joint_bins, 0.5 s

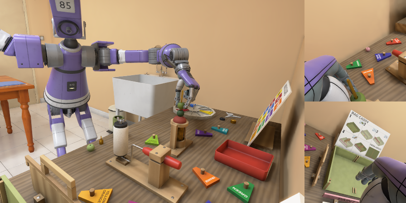R joints 27 122 29 106 109 -67 31, 486 -317 1144, 0 0 -100, 100 0 0, 96, tips 15 -12 123, 21 106 124, 4 106 125, -13 107 122. L joints 129 55 -94 76 89 -53 34, 674 293 950, 2 -30 -95, -99 -10 1, 13, tips 15 -27 124, 15 -67 125, 7 -43 68, -10 -41 61. Torso joints 335. Base. Camera 1154 -179 1144, -79 54 -27, 55 83 5

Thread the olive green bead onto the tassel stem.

128 128 128 128 128 128 128 255 128 128 128 128 128 128 128 128 128 128 128 128 126 129 128 129 127 130 128 35 127 132 129 128 124 129 128 128 128 128 128 128 128 128 128 128
